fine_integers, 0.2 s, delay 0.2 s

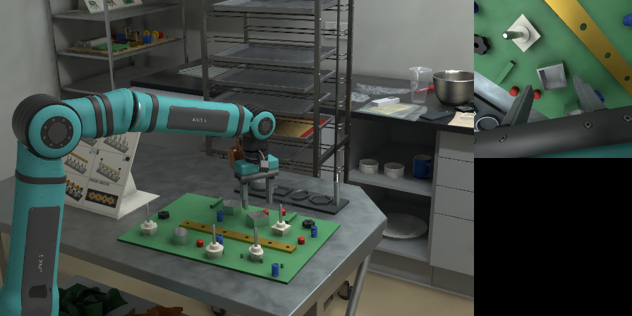R 722 22 77, 0 0 -100, -99 14 0, 62. Camera -188 -1311 799, 50 79 -35, 84 -55 -3
72204,2154,7659,20640,-23648,-1,6192

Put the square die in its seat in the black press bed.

72306,2212,3990,20795,-23615,-53,6192
